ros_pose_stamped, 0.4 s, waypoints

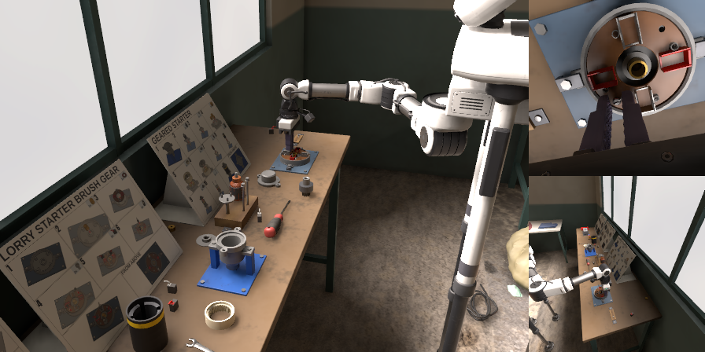R 777 -214 41, 0 0 -100, -7 100 0, 13. Base. Camera 187 1330 793, 36 -81 -47, -92 -40 -3
pose: {position: {x: 0.7770, y: -0.2140, z: 0.0407}, orientation: {x: 0.034, y: -0.999, z: -0.002, w: 0.002}}
gripper: {position: 0.0131}
base: {forward: 0.0000, left: 0.0000, turn_left: 0.000}

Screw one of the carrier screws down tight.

pose: {position: {x: 0.7770, y: -0.2137, z: 0.0408}, orientation: {x: 0.034, y: -0.999, z: -0.001, w: 0.002}}
gripper: {position: 0.0113}
